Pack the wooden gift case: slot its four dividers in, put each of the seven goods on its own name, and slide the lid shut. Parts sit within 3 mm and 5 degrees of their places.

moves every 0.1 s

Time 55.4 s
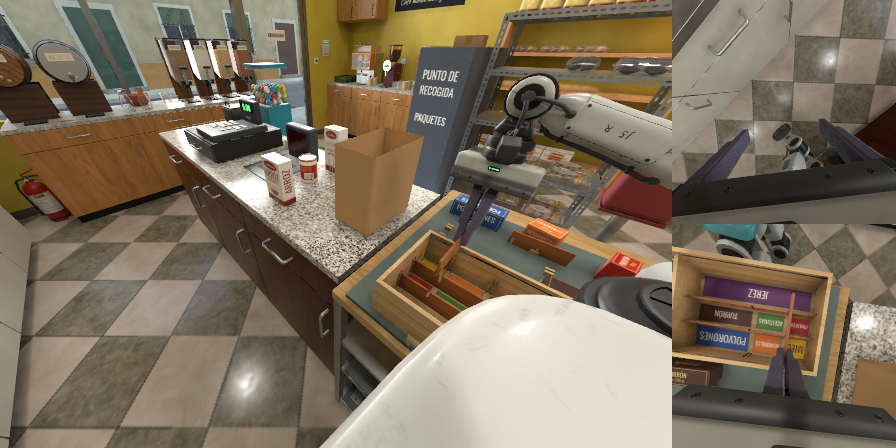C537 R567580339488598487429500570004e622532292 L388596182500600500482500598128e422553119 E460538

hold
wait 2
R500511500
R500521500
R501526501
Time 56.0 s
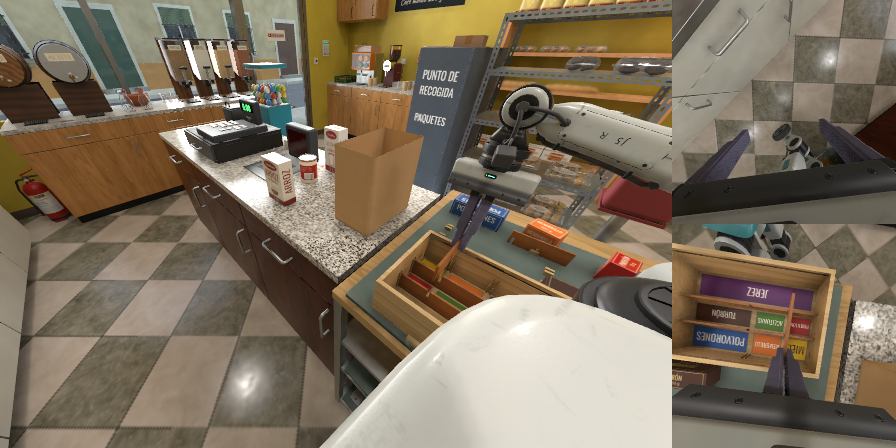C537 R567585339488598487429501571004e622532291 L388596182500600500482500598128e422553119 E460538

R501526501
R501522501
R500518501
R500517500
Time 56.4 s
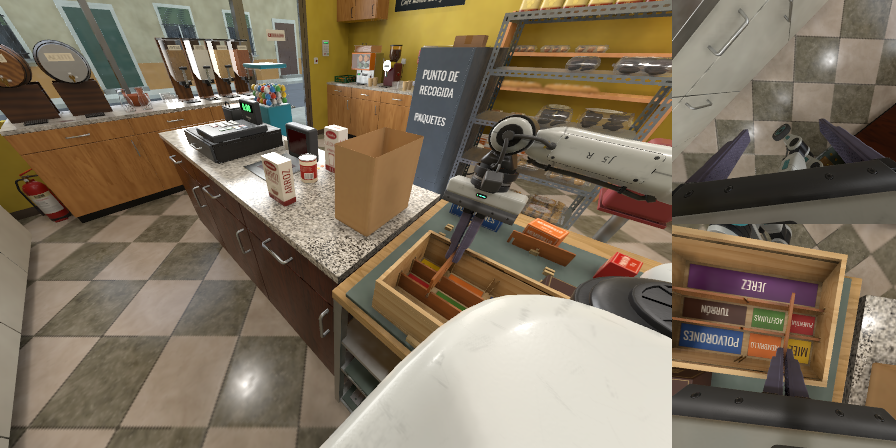C537 R567595340488598487429501570004e623531290 L388596182500600500482500598128e421553119 E460538

R500517500
R501516500
R500515500e501503499
R500515500
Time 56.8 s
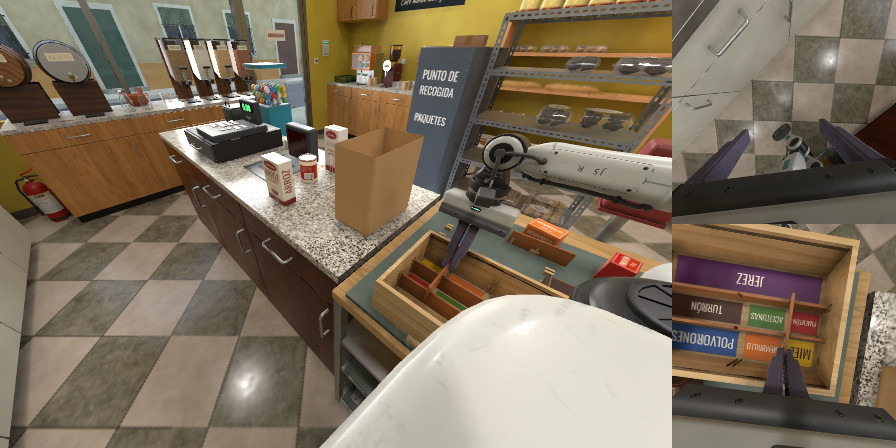C537 R567602340487598487429500571004e623532290 L388596182500600500482500598128e422553119 E460538

R500514500500500500512
R500509500
hold
hold
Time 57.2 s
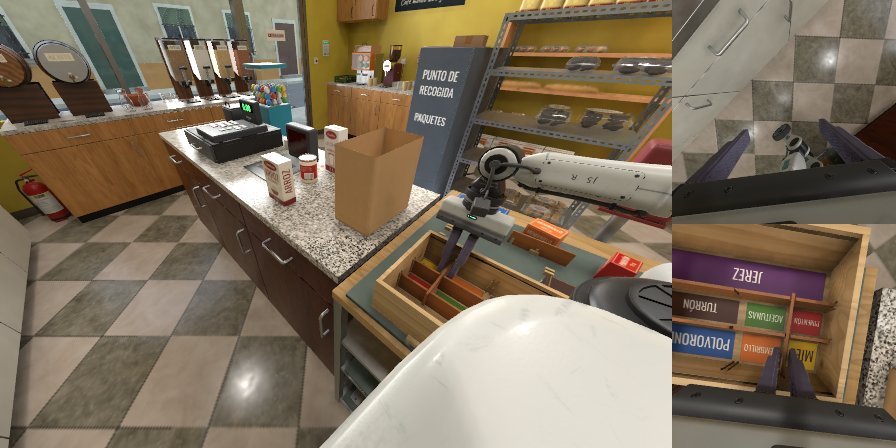C537 R567606340487598487429500571016e623532290 L388596182500600500482500598128e422553119 E460538

hold
hold
R500491500
R500481500
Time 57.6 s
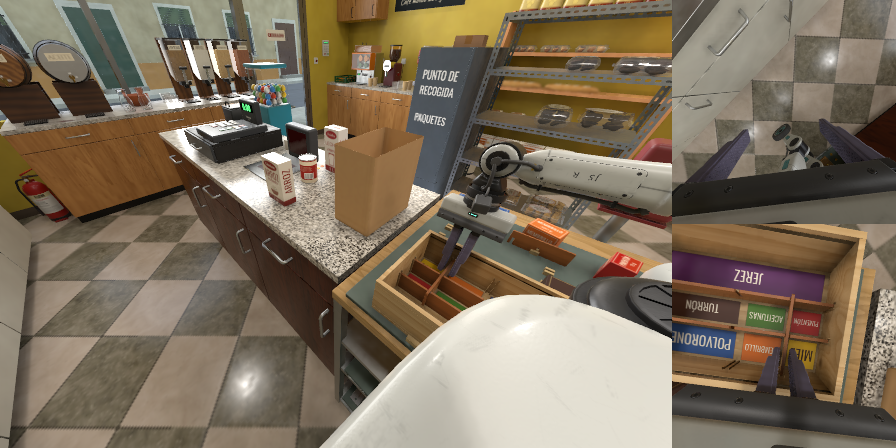C537 R567604340487598487429500571016e623532290 L388596182500600500482500598128e421553119 E460538

R500469500
R501459500500501500500
R509455502500505500500e501503498
R519458504500511500497
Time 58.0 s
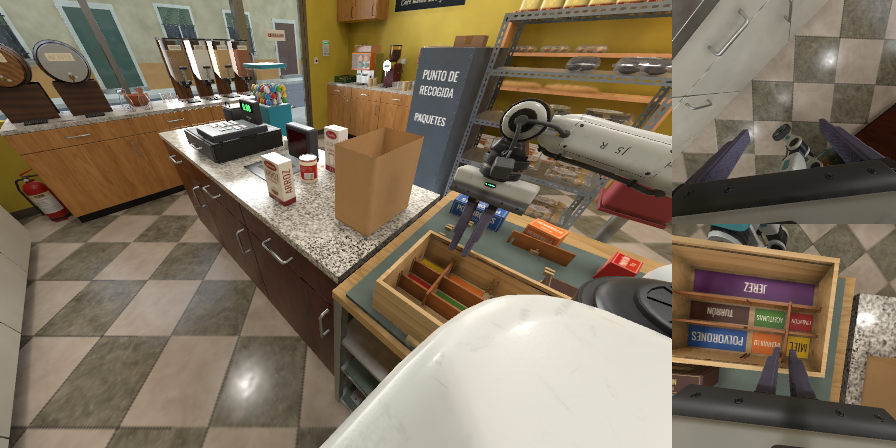C537 R570586340487598488433500574016e623532289 L388596182500600500482500598128e422553119 E460538

R534475507499519500500
R547493510499526500500
R553502512500530500500e506497475
R554503512501531499500e505499477
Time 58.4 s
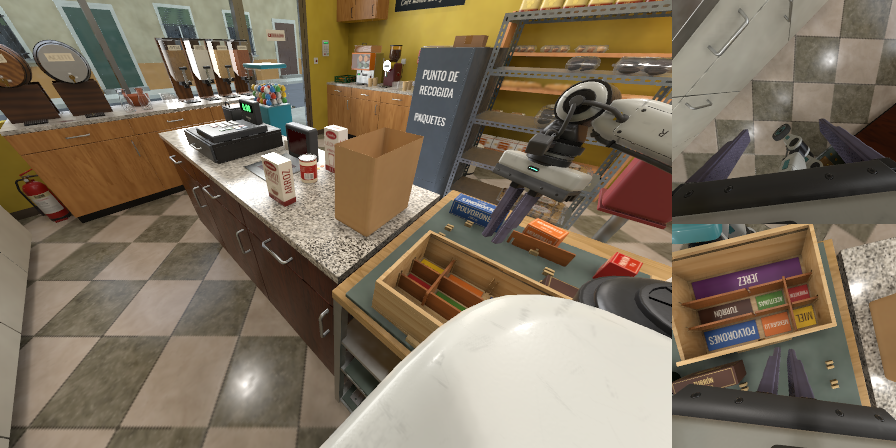C537 R590582345482598494467500594013e625531281 L388596182500600500482500598128e421553119 E460538

R554503512500530499500e503498483
R554503512500530499500e502499487
R554503513500530499500
R554503512500530499500
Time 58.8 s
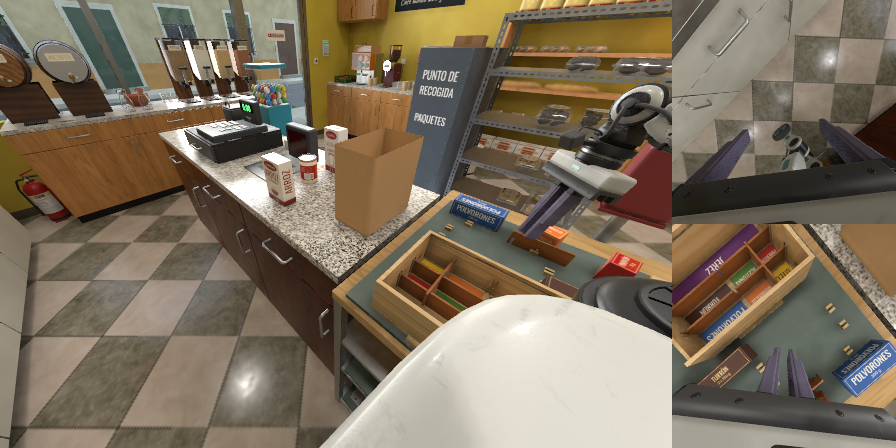C537 R614583350481598501513501599013e626530275 L388596182500600500482500598128e422553119 E460538

R554503512500530499500
R555503512501530499500
R554503512500529498500e498500508
R552503512500528498500e498502515
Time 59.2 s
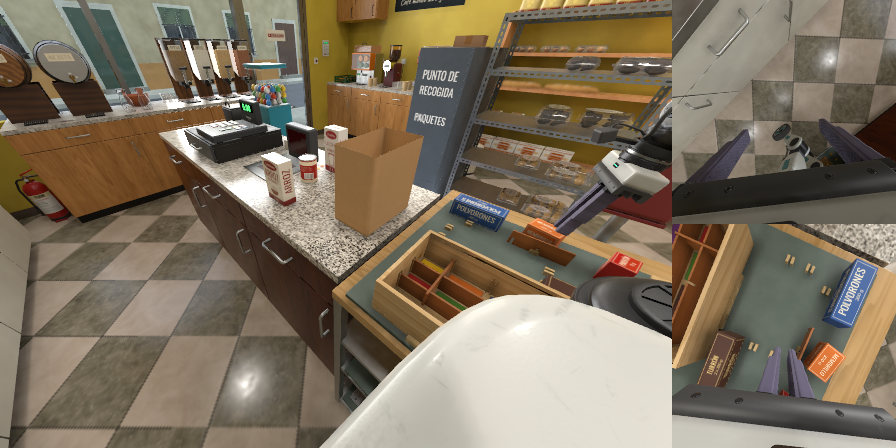C537 R637584355484598509555501584013e626529277 L388596182500600500482500598128e421553119 E460538

R542502510500523499500
R530502507500517499500
R515501504500509499500
R504500502
